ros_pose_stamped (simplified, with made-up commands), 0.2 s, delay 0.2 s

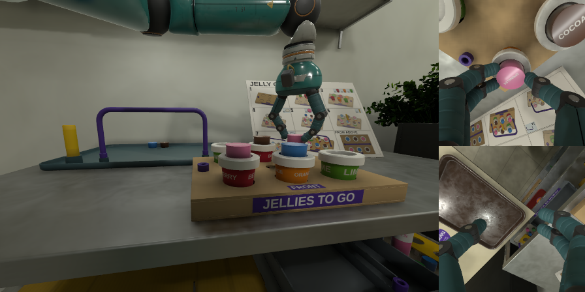R 420 -208 241, 0 0 -100, -1 100 0, 67, tips 0 -43 145, 12 42 146, -12 42 147. L 553 184 92, 14 0 -99, -4 100 -1, 30, tips 0 24 145, 12 -23 147, -12 -23 147. Base. Head 43 9. Camera 164 63 123, 72 67 -16, 68 -73 0
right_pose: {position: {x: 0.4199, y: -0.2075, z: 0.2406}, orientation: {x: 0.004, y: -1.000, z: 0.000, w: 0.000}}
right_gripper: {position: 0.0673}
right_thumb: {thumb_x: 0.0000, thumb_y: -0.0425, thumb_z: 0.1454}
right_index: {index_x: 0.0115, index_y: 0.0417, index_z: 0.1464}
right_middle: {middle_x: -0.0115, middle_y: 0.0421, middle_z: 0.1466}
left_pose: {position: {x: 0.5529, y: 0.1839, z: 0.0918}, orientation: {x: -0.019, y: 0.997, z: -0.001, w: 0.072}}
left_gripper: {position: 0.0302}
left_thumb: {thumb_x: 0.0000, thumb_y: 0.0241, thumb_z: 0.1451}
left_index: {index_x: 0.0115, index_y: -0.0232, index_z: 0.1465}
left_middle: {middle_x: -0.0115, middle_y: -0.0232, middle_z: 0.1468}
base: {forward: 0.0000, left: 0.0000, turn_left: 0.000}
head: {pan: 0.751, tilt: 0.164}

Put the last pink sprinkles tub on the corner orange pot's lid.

right_pose: {position: {x: 0.4200, y: -0.2074, z: 0.2404}, orientation: {x: 0.004, y: -1.000, z: 0.000, w: 0.000}}
right_gripper: {position: 0.0678}
right_thumb: {thumb_x: 0.0000, thumb_y: -0.0428, thumb_z: 0.1454}
right_index: {index_x: 0.0115, index_y: 0.0421, index_z: 0.1464}
right_middle: {middle_x: -0.0115, middle_y: 0.0426, middle_z: 0.1465}
left_pose: {position: {x: 0.5527, y: 0.1842, z: 0.0885}, orientation: {x: -0.018, y: 0.997, z: 0.001, w: 0.070}}
left_gripper: {position: 0.0154}
left_thumb: {thumb_x: 0.0000, thumb_y: 0.0210, thumb_z: 0.1441}
left_index: {index_x: 0.0115, index_y: -0.0212, index_z: 0.1455}
left_middle: {middle_x: -0.0115, middle_y: -0.0203, middle_z: 0.1458}
